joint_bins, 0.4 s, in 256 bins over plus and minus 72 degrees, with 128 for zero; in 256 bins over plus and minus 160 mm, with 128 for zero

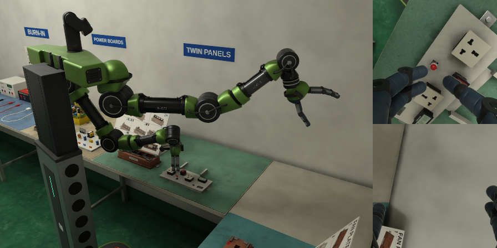R joints 50 82 49 0 -116 0, 597 -842 1366, 52 -63 -58, 37 -45 81, 126, tips 0 -75 146, 12 73 146, -12 74 147. L joints -58 25 83 -40 -110 -92, 411 -195 904, -2 -5 -100, 73 68 -5, 20, tips 0 19 145, 12 -18 147, -12 -18 146. Torso joints 639. Base. Camera -551 -1365 1831, 61 68 -41, 74 -67 -2

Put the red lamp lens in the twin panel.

128 128 128 128 128 128 255 128 128 128 128 128 128 128 128 128 128 128 125 128 130 130 39 128 128 128 128 128 128 128 128 128 128 128 128 128
